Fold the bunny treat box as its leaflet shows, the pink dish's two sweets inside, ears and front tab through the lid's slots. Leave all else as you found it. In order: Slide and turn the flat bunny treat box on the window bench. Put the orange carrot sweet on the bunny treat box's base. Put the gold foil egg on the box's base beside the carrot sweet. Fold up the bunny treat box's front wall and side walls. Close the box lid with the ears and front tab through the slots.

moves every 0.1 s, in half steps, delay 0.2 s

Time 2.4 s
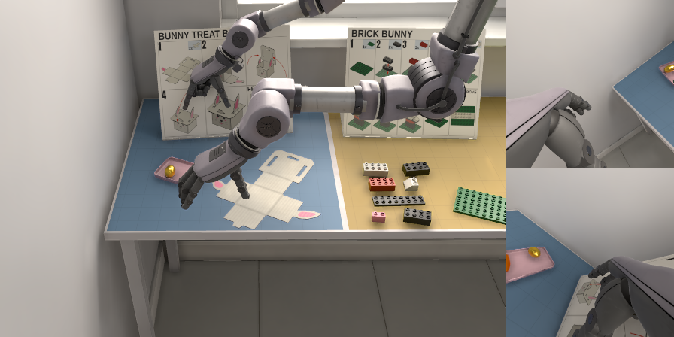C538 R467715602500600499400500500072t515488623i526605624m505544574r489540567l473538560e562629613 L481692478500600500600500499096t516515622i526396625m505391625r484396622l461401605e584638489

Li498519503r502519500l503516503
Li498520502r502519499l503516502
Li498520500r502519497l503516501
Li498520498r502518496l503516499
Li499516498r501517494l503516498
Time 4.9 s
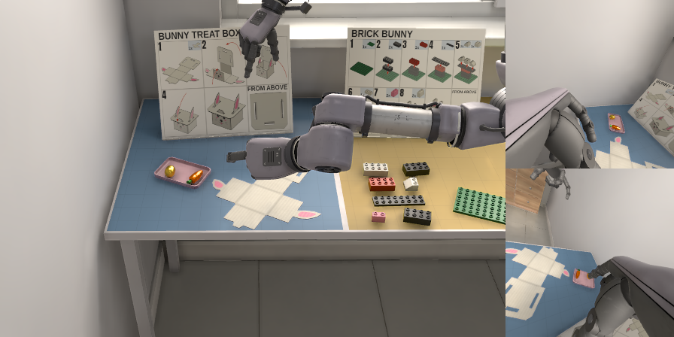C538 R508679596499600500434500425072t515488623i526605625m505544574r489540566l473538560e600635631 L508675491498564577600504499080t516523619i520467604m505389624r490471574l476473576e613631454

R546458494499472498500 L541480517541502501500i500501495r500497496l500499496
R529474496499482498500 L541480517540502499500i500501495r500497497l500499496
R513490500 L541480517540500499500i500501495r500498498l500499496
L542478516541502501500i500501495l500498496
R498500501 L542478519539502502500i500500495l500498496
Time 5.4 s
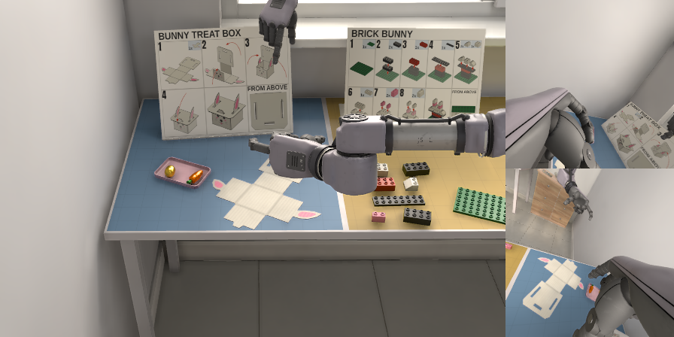C538 R519670594500600500452500412072t515488623i526605625m505544574r489540566l473538560e603633636 L519668496498533594600506500079t516523619i520469596m505389624r489467568l475472570e619625445

L539478518539502502500i500500495l500498496
L539482518538502500500i500500495l500498496
L527486513527500499500i500500495
L512492505512500501500i500499495l500499498
Li500499495
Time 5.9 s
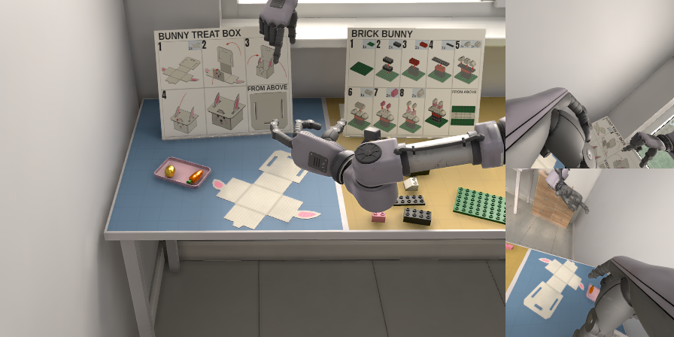C538 R519670594500600500451500413072t515488623i526605625m505544574r489540566l473538560e603633637 L528662500499503600600507501079t516523619i520470588m505389624r489467567l474469564e622625446

hold
hold
B501505500
B502516500
B504531500
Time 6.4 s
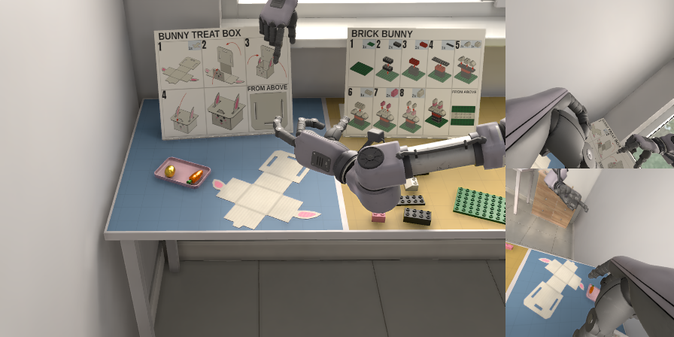C538 R519670594500600500451500413072t515488623i526605625m505544574r489540566l473538560e603633636 L529662501499500600600507501079t516523619i520469583m505389624r489467567l474468562e623625446

B506545500
B508553500
B508557500
B508552500
B506545500
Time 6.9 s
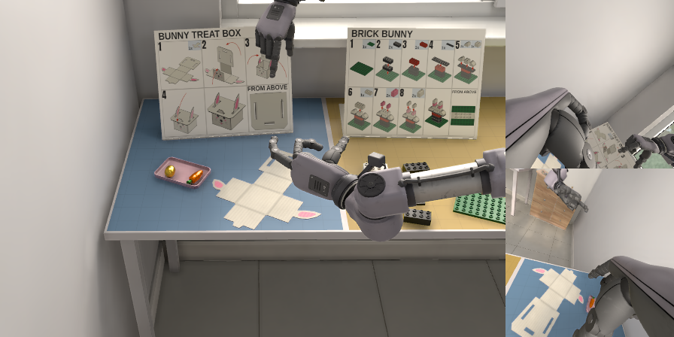C538 R515670570500600499451499413072t515488623i526605625m505544574r489540566l473538560e600633613 L525661476499500600600507501079t516523619i520469583m505389624r489467567l474468562e620625422

B505533500
B502517500
L501502506502500499500
hold
hold
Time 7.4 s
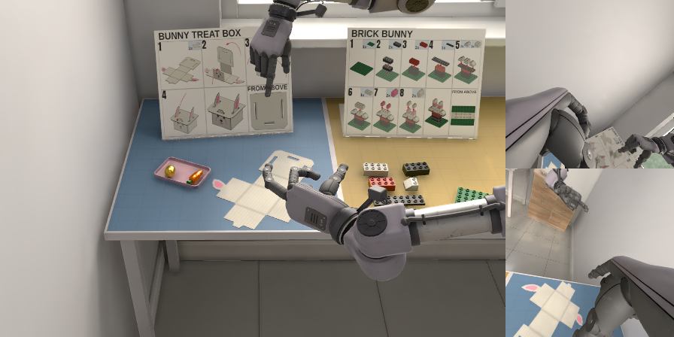C538 R513670555500600500451500413072t515488623i526605625m505544574r489540566l473538560e597633598 L523661461499500600600507501079t516523619i520469583m505389624r489467567l474468562e617625407

hold
L500500500
hold
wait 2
R500504500 L500504500
R500512500e500512500 L500512500e500512500
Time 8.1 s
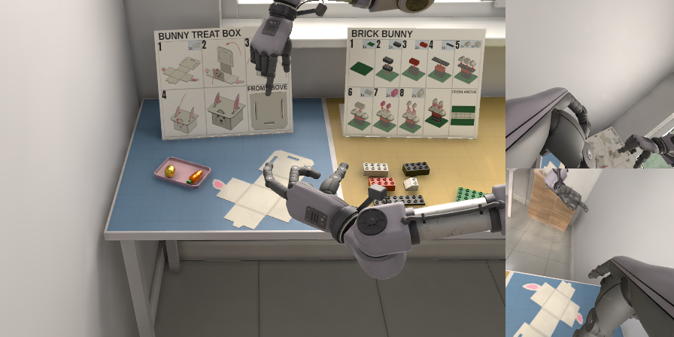C538 R513670556500600500451500413072t515488623i526605625m505544574r489540566l473538560e598633598 L523662462499500600600507501079t516523619i520469583m505389624r489467567l474468562e617625408

R500522500e500524500 L500522500e499524498
R500532500e498536501 L500532500e501534497
R500540500e500540500 L500540500e500540500
R500550500e503544496 L500550500e498546505
R500554500e503544496 L500554500e497546506
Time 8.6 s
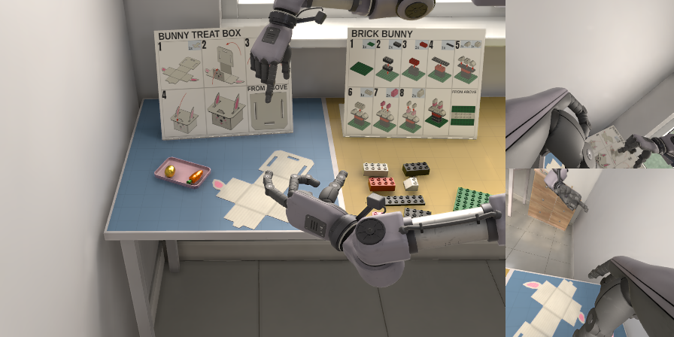C538 R513676556500600500451500413072t515488623i526605625m505544574r489540566l473538560e598637598 L523667462499500600600507501079t516523619i520469583m505389624r489467567l474468562e617630408

R500548500e501544497 L500548500e497546504
R500540500e500540500 L500540500e500540500
R500538500e500540500 L499538498e501538497
R500540500e500540500 L500540500e500540500
R500540500e500542500 L500540500e502540499
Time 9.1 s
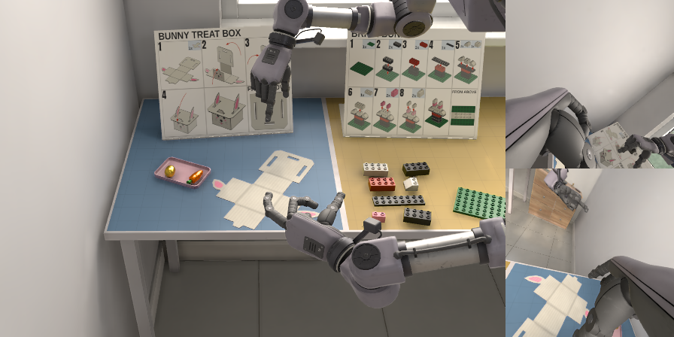C538 R513689556500600500451500413072t515488623i526605625m505544574r489540566l473538560e598651597 L523681462499500600600507501079t516523619i520469583m505389624r489467567l474468562e617644409

R500540500e500540500 L500540500e500540500
R500538500e498540501 L500540500e500540500
R500540500e500540500 L500540500e500542500
R500542500e500542500 L500542500e500542500
R500542500e500542500 L500542500e500542500
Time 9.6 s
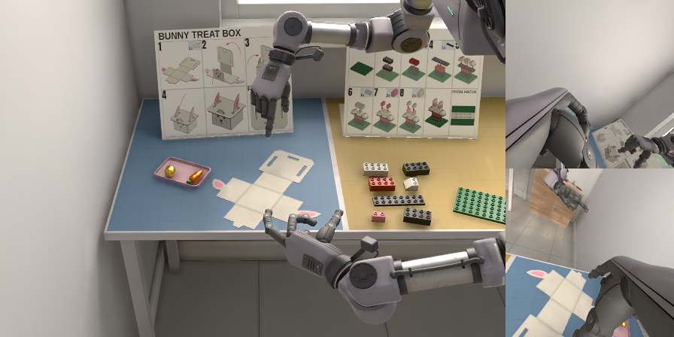C538 R513700556500600500451500413072t515488623i526605625m505544574r489540566l473538560e598662597 L523692462499500600600507501079t516523619i520469583m505389624r489467567l474468562e617655409

R500542500e500542500 L500540500e502542499
R500540500e500542500 L500540500e500542500
R500540500e498542501 L500540500e500542500
R500542500e500542500 L500542500e500542500
R500542500e500542500 L500542500e500542500
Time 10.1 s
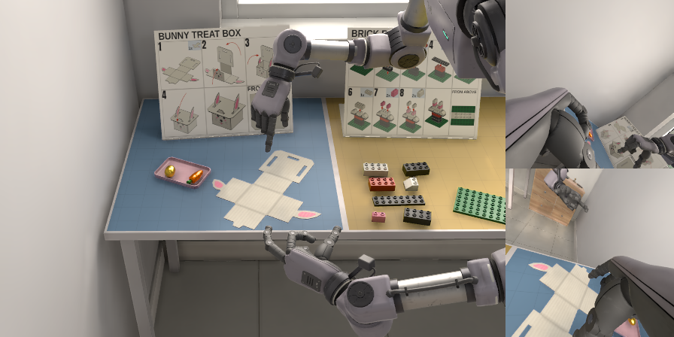C538 R513710556500600500451500413072t515488623i526605625m505544574r489540566l473538560e598671597 L523702462499500600600507501079t516523619i520469583m505389624r489467567l474468562e617664409

R500536500e499540503 L500536500e501538497
R500526500e497538506 L500526500e504534491
R500514500e497524504 L500514500e503520494
R500504500
hold
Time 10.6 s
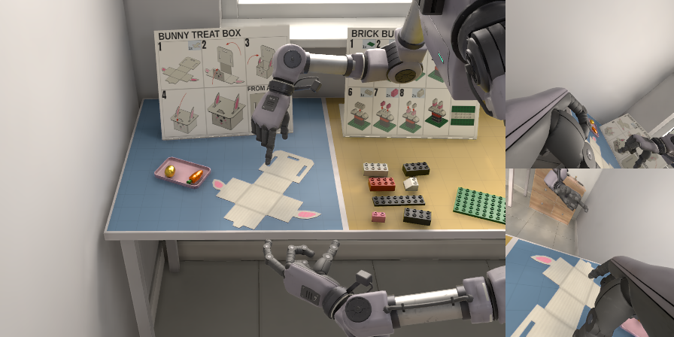C538 R513720556500600500451500413072t515488623i526605625m505544574r489540566l473538560e598683598 L523711462499500600600507501079t516523619i520469583m505389624r489467567l474468562e618675408

hold
L500502500
hold
R502512504 L500512500
R508538511 L499534503
R513560520 L499558507
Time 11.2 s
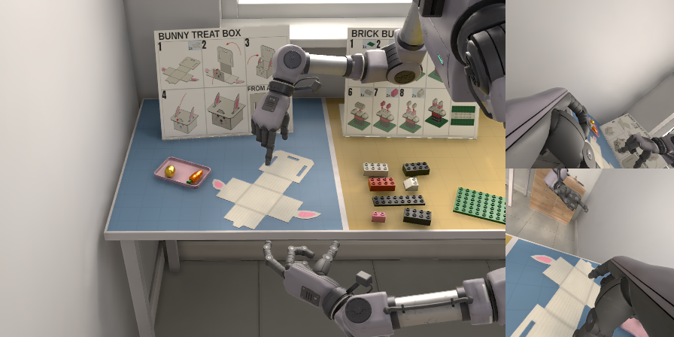C538 R513720556500600500451500413072t515488623i526605625m505544574r489540566l473538560e598683598 L523712462499500600600507501079t516523619i520469583m505389624r489467567l474468562e617675408

R516570526498502501500 L501578511
R514568522 L501592511
R509554513 L499596512
R505544504 L498594510498502501500
R501534502 L497586508
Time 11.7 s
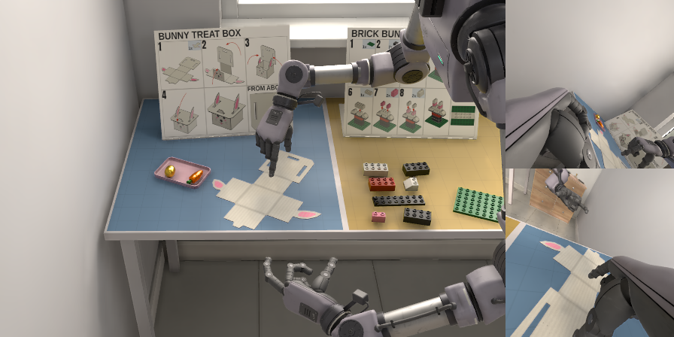C538 R516734560500600499451499413072t515488623i526605625m505544574r489540566l473538560e603683598 L523728464499499600600507501079t516523619i520469583m505389624r489467567l474468562e611682418

R500524500 L499576507
L501562506
R500504500 L503544505
hold
L502506499
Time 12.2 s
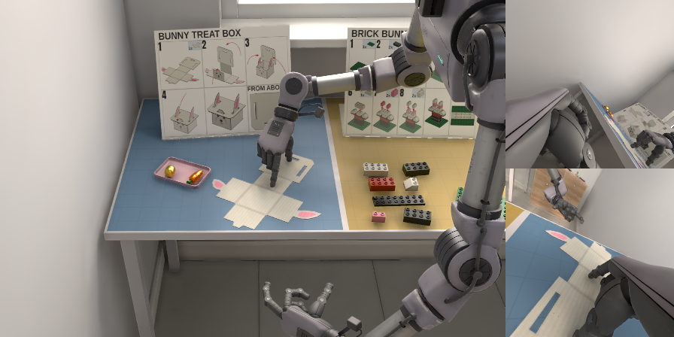C538 R517742561500600499451499413072t515487623i526605625m505544574r489540566l473538560e603684596 L523750467500499600600508500079t516523619i520469583m505389624r489467567l474468562e586686428

hold
Ri500499500
Rt500501500
hold
R503504492500494500500t500502501
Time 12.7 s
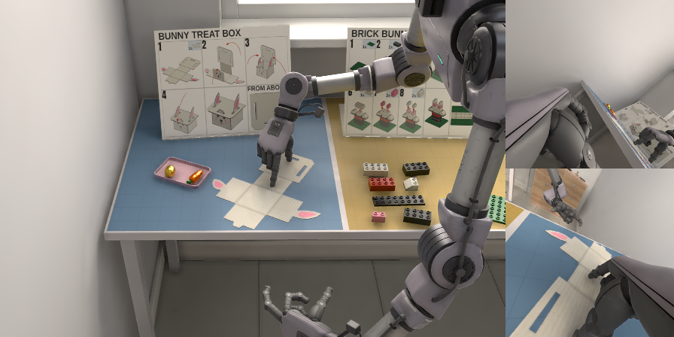C538 R517742561500600499451499413072t515487623i526605624m505544574r489540566l473538560e603684596 L523752467500500600600508500079t516523619i520469583m505389624r489467567l474468562e585686429

R505504475500484500500
R508502460500476500500
R511504451500472500500
R511504451498470501500t500504501
R511502453500470500500
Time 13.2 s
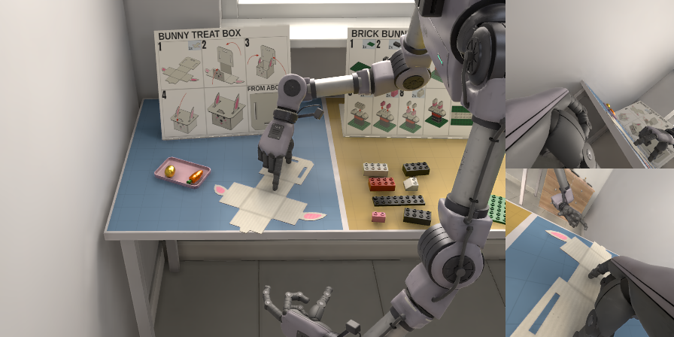C538 R518742557499600499460499409073t515486622i526605624m505544574r489540566l473538560e602685592 L523752467500500600600507500079t516523619i520469583m505389624r489467567l474468562e585686429

R511502453499472498500
R511504451499470498500i500499500
R510502454500470500500t501504502i500497501
R511502456500474500500i500496501
R511502465499480498500i499495501
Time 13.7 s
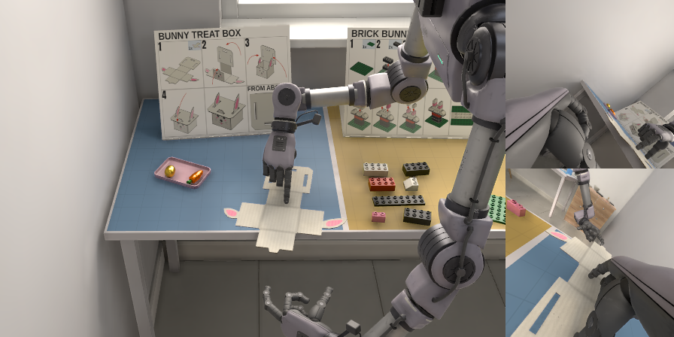C538 R520742543500600499488499401073t515486622i526605624m505544574r489540566l473538560e597689579 L523752467500500600600507500079t516523619i520469583m505389624r489467567l474468562e585686429

R506502481499488498500t501505501i499494501
Ri500494502
Rt500505502i499494502
Ri499493502
Ri499492502 L500500504
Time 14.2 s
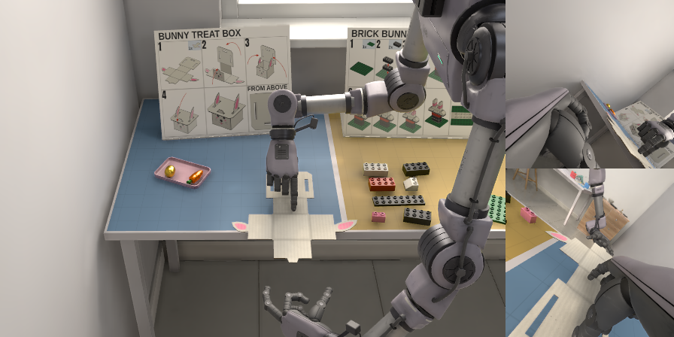C538 R522741537500600499500499400070t516488622i525601625m505544574r489540566l473538560e595689575 L523752467500500600600507500079t516523619i520469583m505389624r489467567l474468562e585686428

R503506501 L498500526
R501508502 L498498553500502500500
L500498577
L498498587
L496498590500502500500
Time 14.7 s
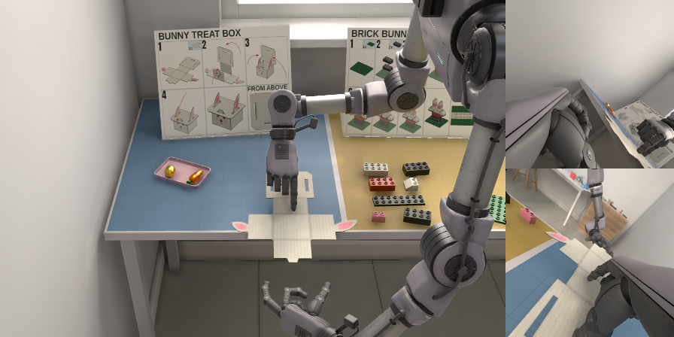C538 R522741537500600498500498400068t515488623i525599626m505544574r489540566l473538560e595689575 L523751472501500600600507499079t516523619i520469583m505389624r489467567l474468562e587687431

L496494586
Rt500503501 L497484576
L500472561
R503508501t499503501 L499454537
L500438518
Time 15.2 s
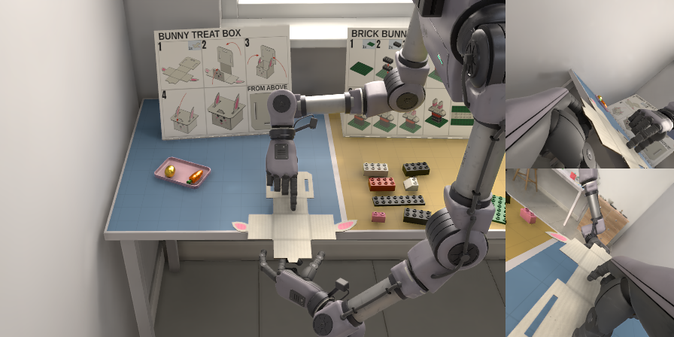C538 R522741537500600498500498400068t516488623i525599626m505544574r489540566l473538560e595689575 L522749496502500600600507498079t516523619i520469583m505389624r489467567l474468562e596690445

L502434512
L501436520i500500501
Ri499495501 L501440531
L501448540
L502456551m500499501
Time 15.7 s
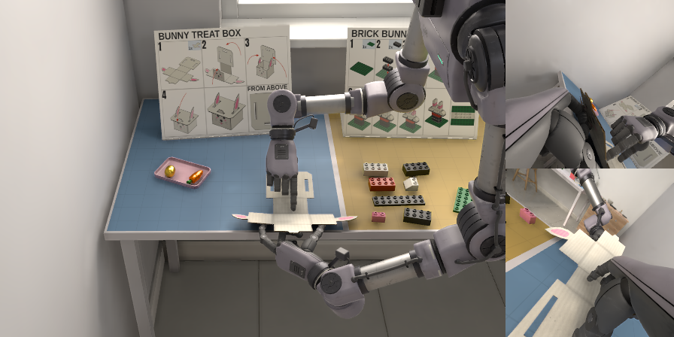C538 R522741537500600498500498400068t515488623i525598626m505544574r489540566l473538560e595689575 L522733503502501600600507498079t515523619i520469583m505389624r489467567l474468562e611689450

L503466557i500500499
Rt499503501i499496501 L503476557m500499501
L502486551m500500501
L502494529500502500500m500501501
L500498504m500503500
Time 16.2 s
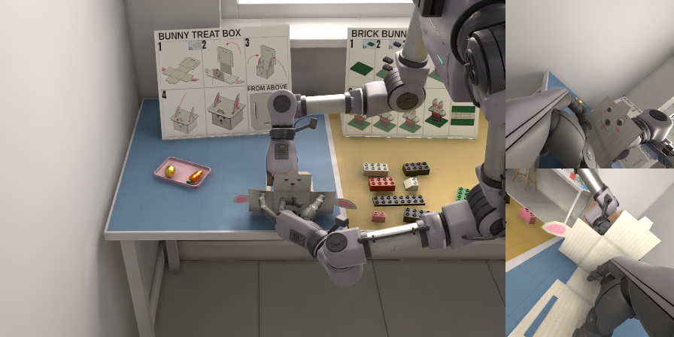C538 R522741537500600498500498400068t515488623i525599626m505544574r489540566l473538560e595689575 L522724517501500600600507499080t515523619i520469583m505387625r489467567l474468562e616687464

L499502473m500504499
Ri500496501 L500508448m500502498
Ri500497500 L499524430m500501497
L498542428m500499499
L498560440
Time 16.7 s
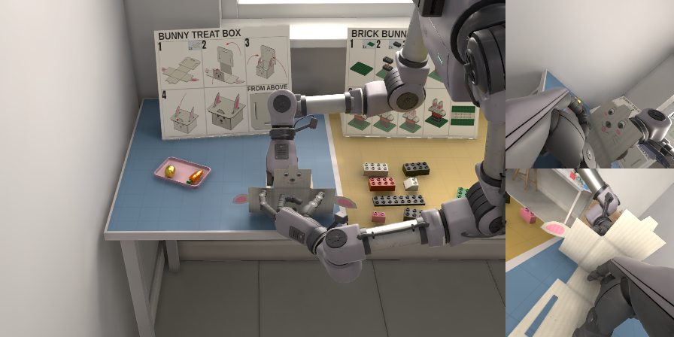C538 R522741537500600498500498400068t515488623i525599626m505544574r489540566l473538560e595689575 L522724514502500600600507498078t515523619i520469583m505390625r489467567l474468562e615688460

L499570455m500498501
Ri499496501 L498574471m500499501
L500574482
Ri499494502 L500566491m500500501
L500554496
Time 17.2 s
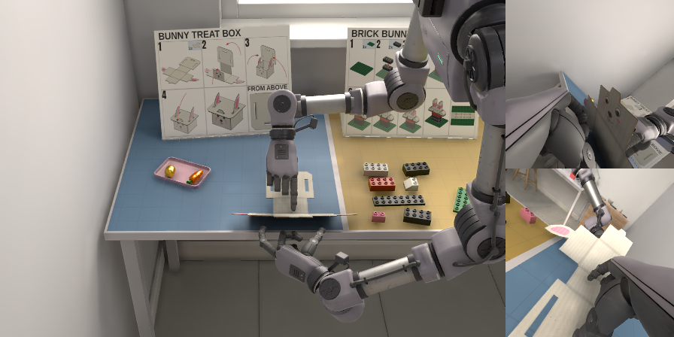C538 R522741537500600498500498400069t515488623i525600626m505544574r489540566l473538560e595689575 L522740499502500600600507498079t515523619i520469583m505388624r489467567l474468562e604690446

Ri499493502 L501530497
Rt499502500i499493501
hold
Ri499495501 L502502499
hold
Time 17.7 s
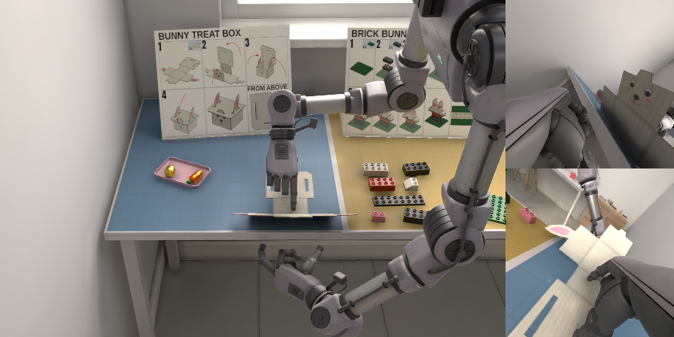C538 R522741537500600498500498400069t515487623i525598626m505544574r489540566l473538560e595689575 L521750498502500600600508498079t515523619i520469583m505388625r489467567l474468562e591690446

hold
R504486503503502501500t500510502
R503466501504502500500t500512502i500495500
R501452493504502500500t501513501i500495499
R497452481t500511500i499495498
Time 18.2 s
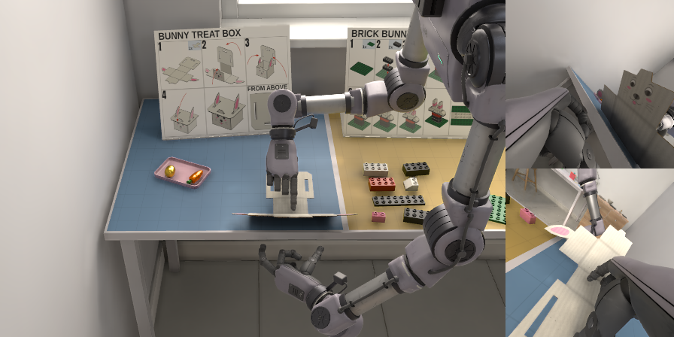C538 R522739537500600498499498400062t515493624i525595627m505544574r489540566l473538560e596689575 L521751498502500600600507498079t515523619i520469583m505388625r489467567l474468562e591690446

R494458467500502500500t500511500i499493499
R492466459t499507500i499491499 L500500500
R492470455t500506500i500495500
R494476454t500504500i499495500
R495494453t500504500i499496500
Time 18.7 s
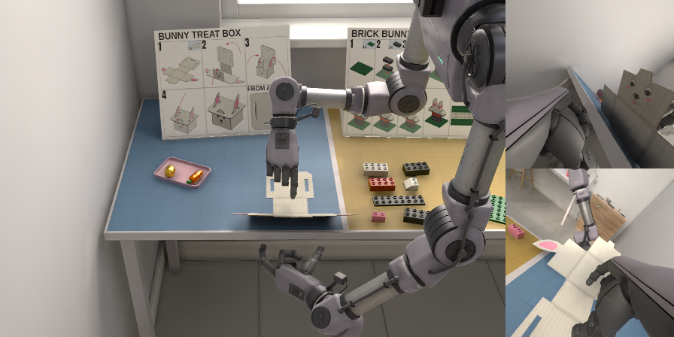C538 R521729532500600500498500400042t515508624i524586626m505544574r489540566l473538560e595690570 L522751498502500600600507498079t515523619i520469583m505388625r489467567l474468562e591690446

R498516454t500507500i499492500
R500532457t502525496i498475495m500500497r500500497l500500498
R500538462t500499500i500501500m500500501r500501500l500499500
R498540470t500494501i501507501m500500501r500500501l500500501
R500538478l500500501
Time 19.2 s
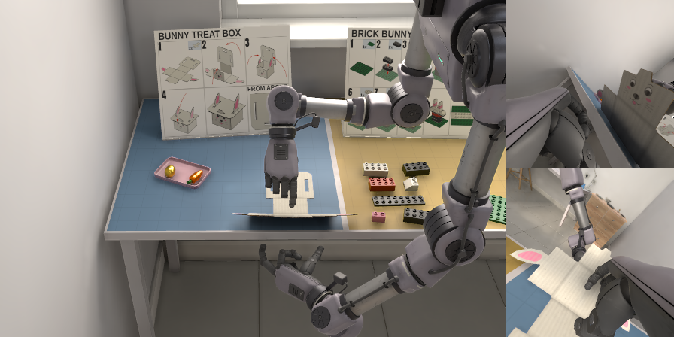C538 R520731518500600500498500400015t516525623i522566624m505544573r489540565l473538559e594690555 L522751498502500600600507498079t515523619i520469583m505388625r489467567l474468562e591690446

R501522488t500495500
R501508497
hold
R500500500
R497498499t500502500i500499500
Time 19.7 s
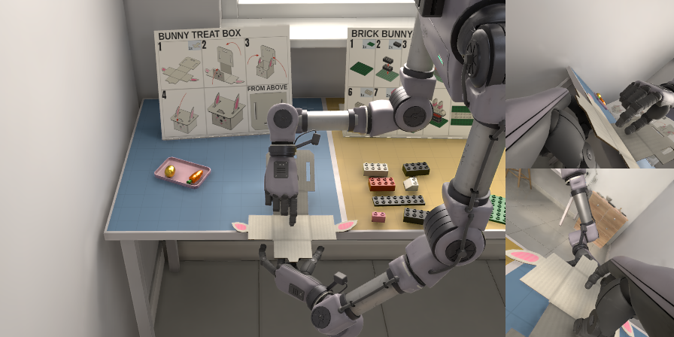C538 R520737514500600500498500400033t515514624i523579626m505544574r489540566l473537560e594689553 L522751498502500600600507498079t515523619i520469583m505388625r489467567l474468562e591690446

R481486499t500505500i500495500
R460472501t500509500i499491499m500500499r500500499l500500499
R439462505498496505500t499500500i500499500m500500499l500501500
R427462511497492511500t500501500i500499500m500500499l500500501
R421468521494488519500t500499500i500502500m500500501l500500501
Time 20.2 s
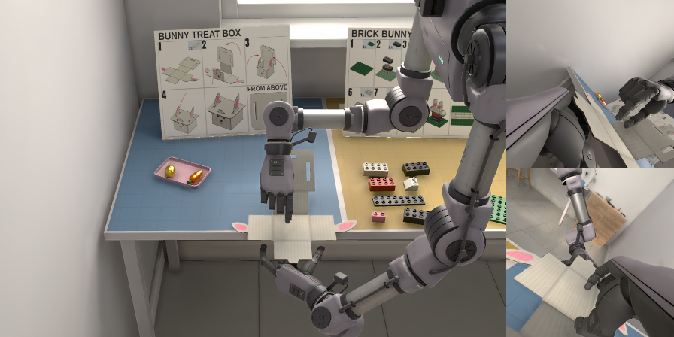C538 R515733514500600500498500400024t515519624i523573625m505544574r489540566l473537559e587689554 L522751498502500600600507498079t515523619i520469583m505388625r489467567l474468562e591690446

R418478532492484527500m500500501r500500501
R419486543489482531500
R418490555489482531500
R425494567491484530500
R430498578493484529500
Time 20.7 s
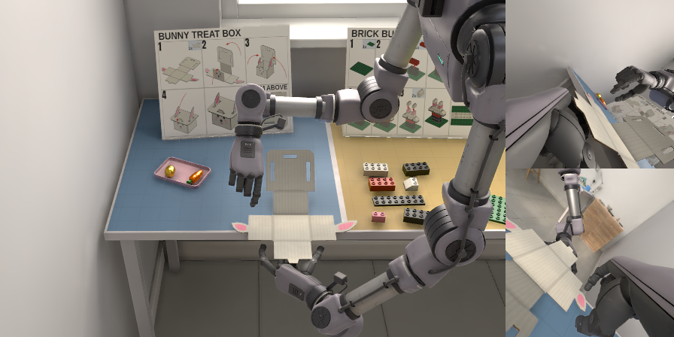C538 R492726522479597491512493401026t515518624i523575625m505544574r489540566l473538560e571686564 L522751498502500600600507498079t515523619i520469583m505388625r489467567l474468562e591690446

R433502583492486527500
R433502583491486525500
R434502580492486524500
R440502575494486523500
R449502563495490521500
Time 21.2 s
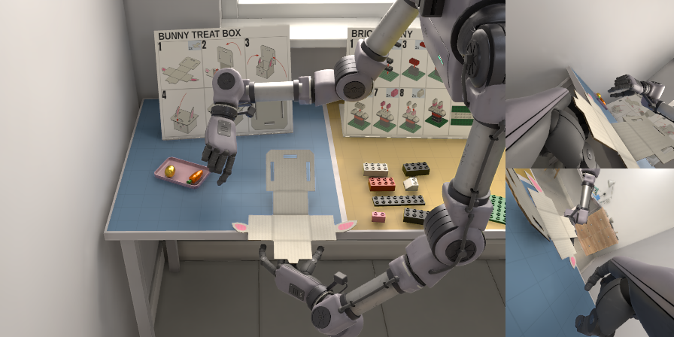C538 R474726540460589479527489404026t515518624i523575625m505544574r489540566l473538560e561681577 L522751498502500600600507498079t515523619i520469583m505388625r489467567l474468562e591690446

R462502547495492516500
R478502527498496510500
hold
hold
hold
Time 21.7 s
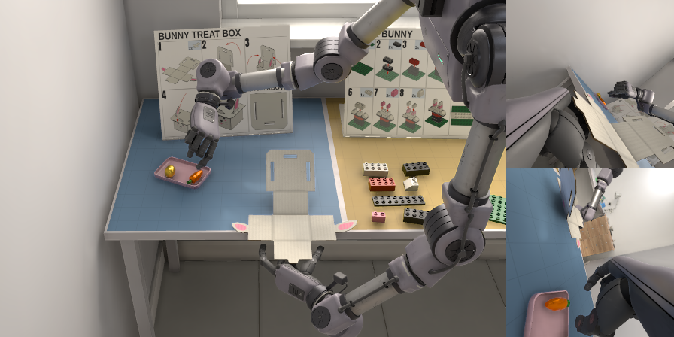C538 R461726554449581471537490408026t515518624i523575625m505544574r489540566l473538560e550673585 L521751498502500600600507498079t515523619i520469583m505388625r489467567l474468562e591690446

R501526502
R500552504
R500552504
R497538506
R495524512
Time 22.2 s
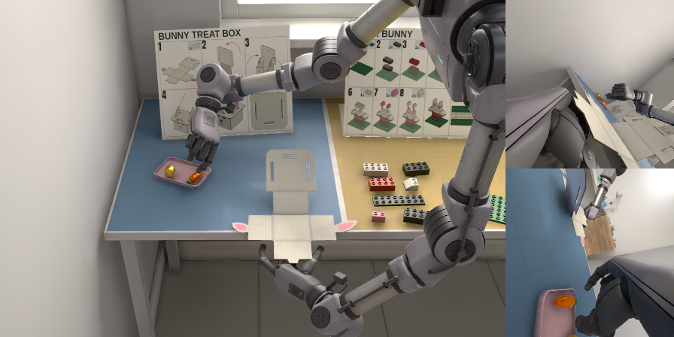C538 R461733555449581471537490408026t515518624i523575625m505544575r489540566l473538560e547671584 L522751498502500600600507498079t515523619i520469583m505388625r489467567l474468562e591690446

R494512514
R495514512
R497516506
R500512500
hold
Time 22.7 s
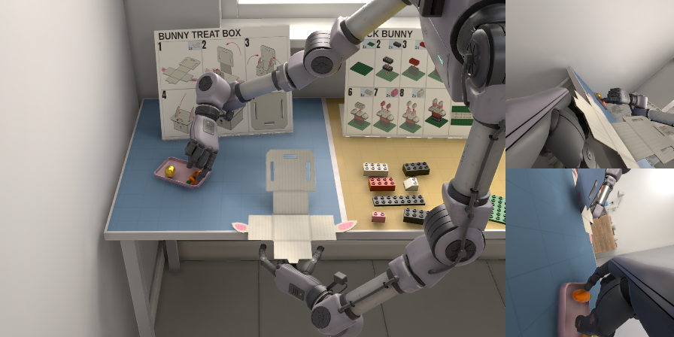C538 R460738557449581471537490408026t515518624i523575625m505544574r489540566l473538560e543668584 L522751498502500600600507498079t515523619i520469583m505388625r489467567l474468562e591690446

hold
R500500500500498500500
hold
hold
hold
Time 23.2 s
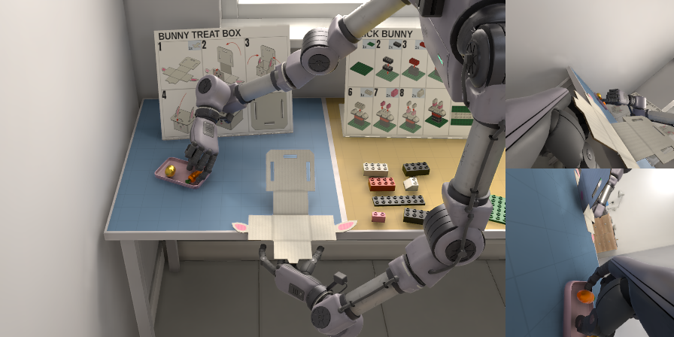C538 R460740557449581471537490408026t515518624i523575625m505544574r489540566l473538560e541666584 L522751498502500600600507498079t515523619i520469583m505388625r489467567l474468562e591690446

Rt500503500i500497500
Rt500505500i500496500
Ri500496500
Rt500504500i500496500
Rt500504500i500496500
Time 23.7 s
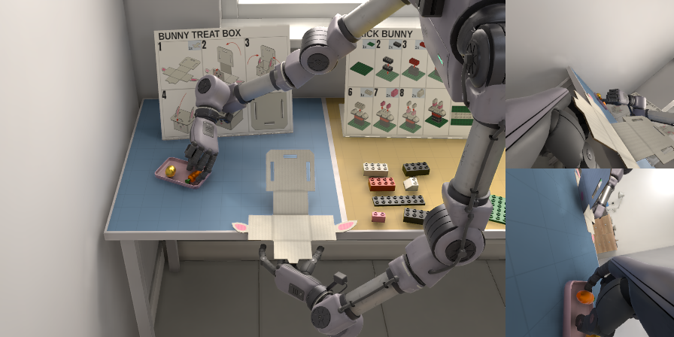C538 R460740557449581470538490408022t515521624i523572625m505544574r489540566l473538560e541666584 L522751498502500600600507498079t515523619i520469583m505388625r489467567l474468562e591690446

Ri500496500
Rt500504500i500496500
Rt500504500i500496500
Rt500504500i500496500
Rt500504500i500496500
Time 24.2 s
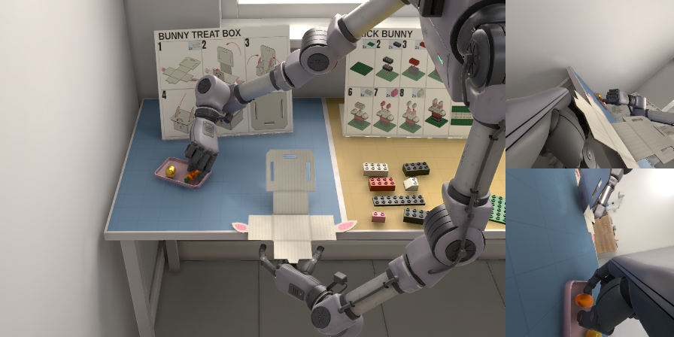C538 R460740557449581470538490408014t515526624i522567625m505544574r489540566l473538560e541666584 L522751498502500600600507498079t515523619i520469583m505388625r489467567l474468562e591690446

Rt500504500i500495500
Rt500502499i500498499l500500499
Rt501506498i500494498m500500498r500500498l500500498
Rt501510497i499490496m500500497r500500497l500500497
R500486500m500500497
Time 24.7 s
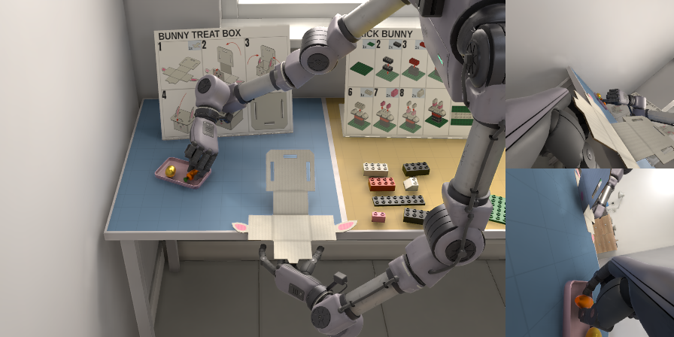C538 R460739557449581470538490408009t515530625i522563626m505544574r489540566l473538560e541666584 L522751498502500600600507498079t515523619i520469583m505388625r489467567l474468562e591690446

R500464500t501510498i499489497m500500497r500500497l500500498
R507452492500502500500i499490497m500500497r500500497l500500498
R520446478499504498500m500500497l500500498
R539460454500506496500t501510497i499489496m500500497r500500497l500500498
R557482432499510494500
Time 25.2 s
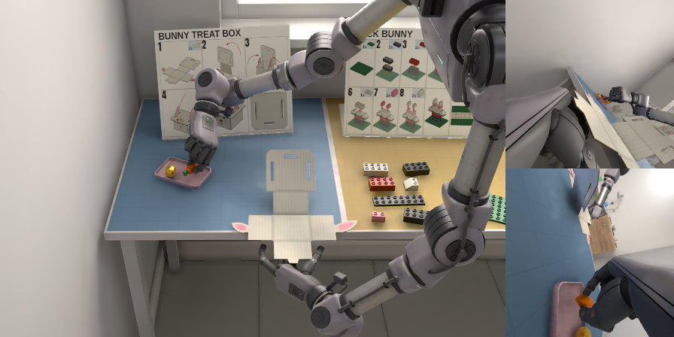C538 R460733557449581471537490408006t515532624i522562625m505544570r489540562l473538556e546670585 L521751498502500600600507498079t515523619i520469583m505388625r489467567l474468562e591690446

R566496415498512492500t502510497m500500497r500501497l500501498
R570498413498512492500
R569496416498512492500m500500497r500501498l500501498
R569496416498512492500
R571498420498512492500m500501498r500501498l500501498
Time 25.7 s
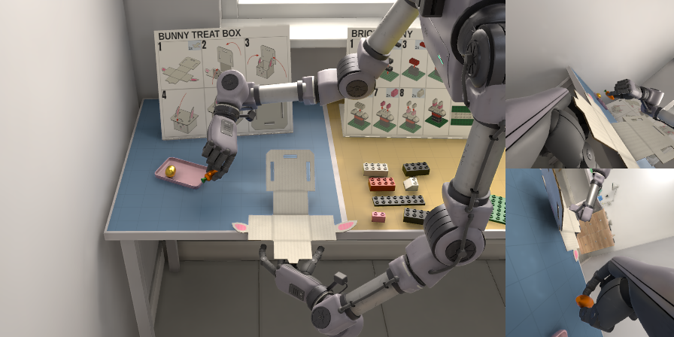C538 R476728539451584476528489405006t514532624i522561625m505544566r488541558l473538553e567683578 L522751498502500600600507498079t515523619i520469583m505388625r489467567l474468562e591690446

R576498421498514492500
R583502429498514492500
R589506437500514491500
R592508443499516489500
R592508447499516489500
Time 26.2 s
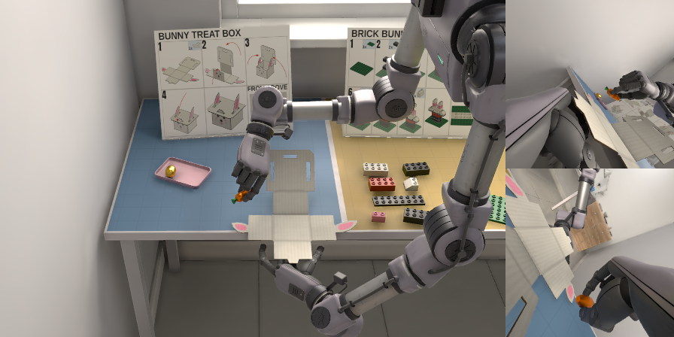C538 R496727519454587481514486402007t515532624i522561625m505545563r488542556l472540551e588690563 L522751498502500600600507498079t515523619i520469583m505388625r489467567l474468562e591690446

R575520458498512492500
R550538471499508494500
R524546485
R509548495
R502534499
